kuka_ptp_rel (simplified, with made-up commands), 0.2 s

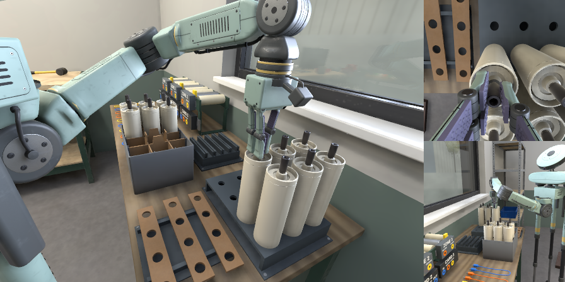R joints 13 114 75 100 64 100 22, 397 -433 207, 0 0 -100, 64 -77 0, 13. Torso joints 605. Base. Camera -2 -407 403, 88 18 -44, 22 -97 5

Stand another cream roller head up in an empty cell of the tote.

PTP_REL {A1 0.45, A2 1.70, A3 -1.56, A4 -2.46, A5 -1.59, A6 2.07, A7 0.76}
GRIP(0.0)
